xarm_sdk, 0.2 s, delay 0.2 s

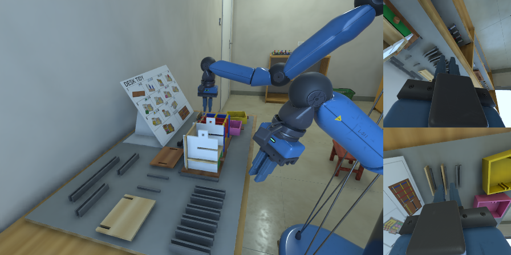R 659 -298 888, 3 -3 -100, -100 -6 -3, 16. L 393 268 939, 35 -1 -94, -66 71 -25, 12. Base. Camera 407 724 1267, 29 -86 -42, -95 -30 -4
right.set_servo_cartesian([658.6, -297.5, 887.8, -178.2, -1.6, -86.4])
right.set_gripper_position(143)
left.set_servo_cartesian([393.3, 268.3, 939.5, -165.1, 13.8, -133.5])
left.set_gripper_position(109)
base.move(0.0, 0.0, 0.0)

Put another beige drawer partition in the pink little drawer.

right.set_servo_cartesian([666.9, -306.6, 883.0, -179.8, -0.1, -89.7])
left.set_servo_cartesian([393.3, 269.2, 940.1, -165.2, 14.0, -133.3])
base.move(0.0, -0.1, 0.0)
